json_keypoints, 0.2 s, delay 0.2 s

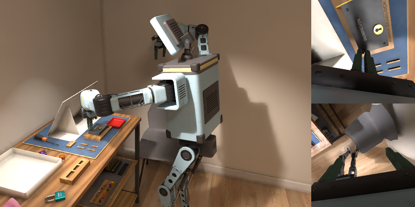R 436 -362 1259, 0 0 -100, 0 -100 0, 110. L 490 373 931, 1 1 -100, -96 29 -1, 8. Base. Camera -604 1348 1728, 48 -78 -40, -84 -54 3
{"right": {"points": [435.8, -362.1, 1379.2, 435.8, -297.0, 1259.2, 435.9, -427.0, 1259.1]}, "left": {"points": [487.9, 372.1, 1051.0, 476.2, 376.8, 930.9, 502.8, 368.9, 931.2]}, "base": [0.0, 0.0, 0.000]}

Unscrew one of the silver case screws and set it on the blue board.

{"right": {"points": [435.6, -362.2, 1379.4, 435.6, -297.0, 1259.5, 435.7, -427.0, 1259.4]}, "left": {"points": [495.0, 417.0, 1065.2, 489.1, 419.6, 945.0, 508.3, 413.9, 945.6]}, "base": [0.0, 0.2, 0.000]}
